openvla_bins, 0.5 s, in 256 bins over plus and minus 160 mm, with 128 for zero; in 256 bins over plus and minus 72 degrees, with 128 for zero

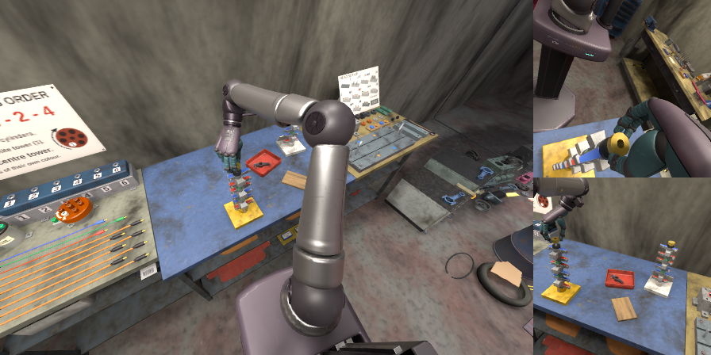R -109 -42 671, 0 66 75, -24 73 -64, 25, tips 15 25 124, 23 65 125, 6 66 125, -10 43 56, -22 42 51. Base. Head -19 48. Camera 1638, 0 -66 -75

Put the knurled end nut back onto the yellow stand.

128 130 131 128 154 157 27 128 128 128 128 128 128 128 128 128 128 128 128 128 128 128 128 128 128 128 128
